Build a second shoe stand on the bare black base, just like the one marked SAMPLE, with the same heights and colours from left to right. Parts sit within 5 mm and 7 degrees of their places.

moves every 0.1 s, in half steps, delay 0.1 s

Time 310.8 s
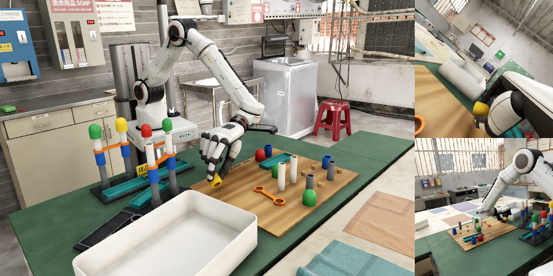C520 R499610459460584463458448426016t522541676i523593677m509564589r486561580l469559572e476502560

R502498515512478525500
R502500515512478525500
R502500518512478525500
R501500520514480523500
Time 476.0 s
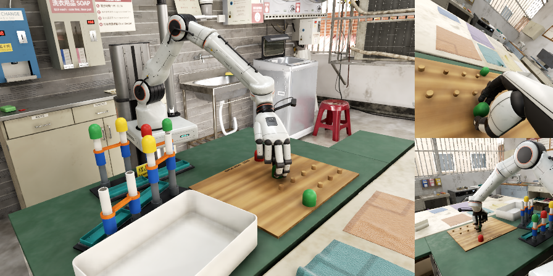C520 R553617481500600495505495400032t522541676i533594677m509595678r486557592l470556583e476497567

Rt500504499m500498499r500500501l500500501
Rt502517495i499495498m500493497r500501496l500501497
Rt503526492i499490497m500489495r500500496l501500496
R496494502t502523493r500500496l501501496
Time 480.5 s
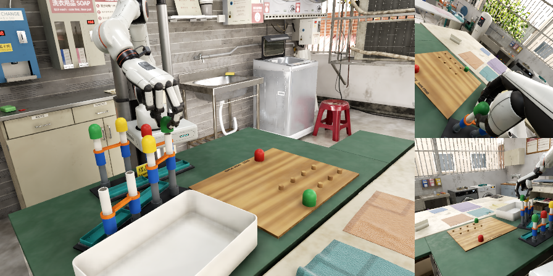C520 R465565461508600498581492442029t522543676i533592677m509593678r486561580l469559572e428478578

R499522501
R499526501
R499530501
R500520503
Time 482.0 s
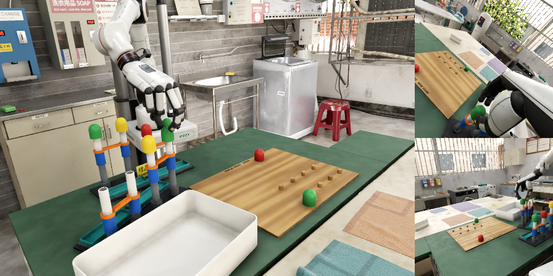C520 R468563463509600498580492441041t522537676i533598677m508599677r486561581l469559573e429478581

R576504556501508501500t500488501i500510501r500497510l502496506
R580528560501510501500l501497506
R582542562500512500500r500501505l500500504
R582544562499514499500t500499500r500500503l500501504
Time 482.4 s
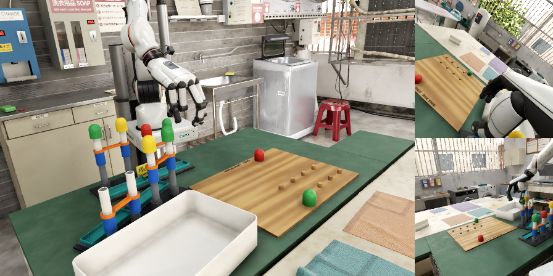C520 R485568475507600498575494435062t522525677i534608678m509609677r486558590l469556581e430476591

R580544560497514500500r500500503l501500503
R580542560499514501500r500499502
R575540558500514500500r500499501
R569536552499514499500
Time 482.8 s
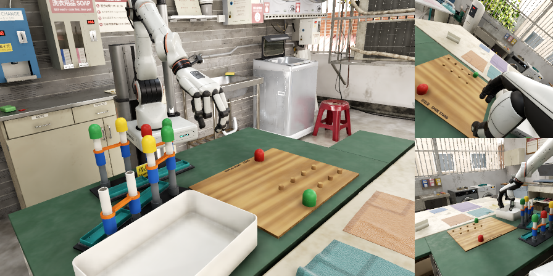C520 R502578488505600497568495427063t522524677i534608678m509609677r486557593l470556584e430475596

R561534546499512499500
R556530543500510500500l500500501
R551528539500510500500
R550526538501510499500
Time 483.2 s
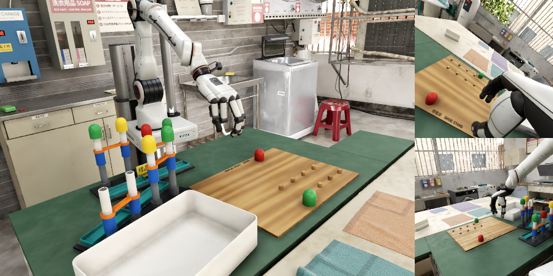C520 R515585496504600496561495421063t522524677i534608678m509609677r486557594l470556585e432475596

R551526539501508499500
R551526539499508499500
R551528539499508499500
R557532544500508500500
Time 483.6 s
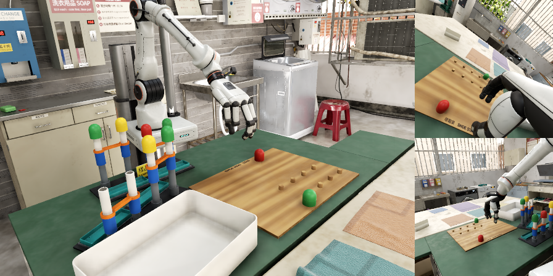C520 R526591505503600495556494417063t522524677i534608678m509609677r486557594l470556585e436476593

R560534544500510500500
R560540544501510499500
R558546543501506499500
R547548535500504500500
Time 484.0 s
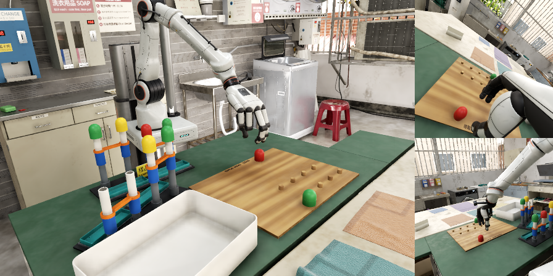C520 R539600514502600495550495414063t522524677i534608678m509609677r486557594l470556585e445478589

R528544523
R510528509500502497500
R500512503
hold
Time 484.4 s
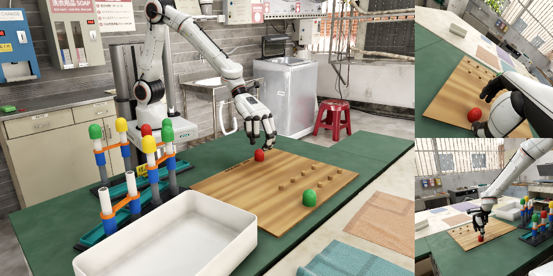C520 R544607517502600495549494413063t522524677i534608678m509609677r486557594l470556585e451480587

hold
hold
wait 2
R496498499
hold
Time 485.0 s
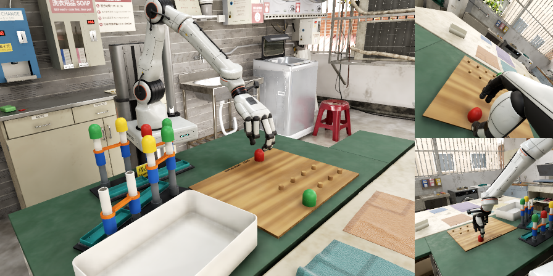C520 R543607517502600495549494413063t522524677i534608678m509609677r486557594l470556585e451479587

hold
hold
R496520502t500506500i500494500m500495501
R496544502t500511500i500488500m500490501
R497550500t500512500i500487500m500488500
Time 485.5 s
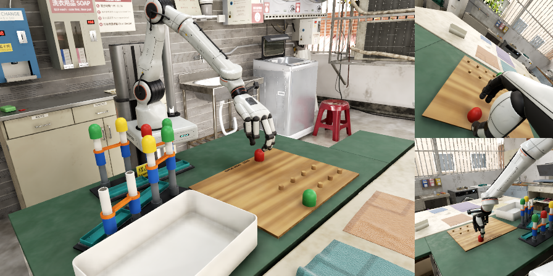C520 R543610517502600495549495413056t522528677i534604678m508606678r486557594l470556585e454480586

R499538499500500500500t500511500i500494500m500488500
R497520500t500503500i500494500m500494500
Rt500503500m500496500
Rt500502499i500497499m500498499l500500499
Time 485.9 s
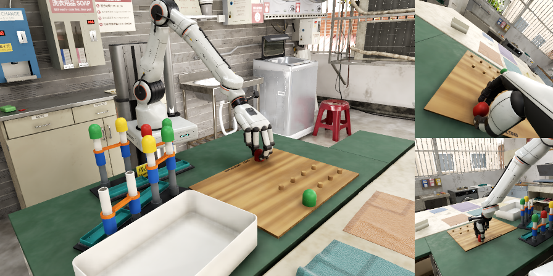C520 R543617517502600495549495413034t522538677i534593679m508593678r486557594l470556585e457482584

Rt500509498i499496498m500495498r500501496l500500496
Rt500510498r500500496l501501496
Rt501510498i499496499m500495498r500500496l501501496
Rt501511497i500495499r500500496l501501496
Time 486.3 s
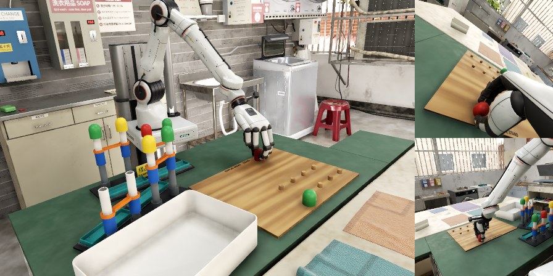C520 R543617517502600495549495413031t521540676i533592678m508592678r486557590l470556581e457482584

R499492499r500500496
R497470500t501511497i499493498m500493498r500501496l500501497
R496442499r500501496l500501497
R490414493
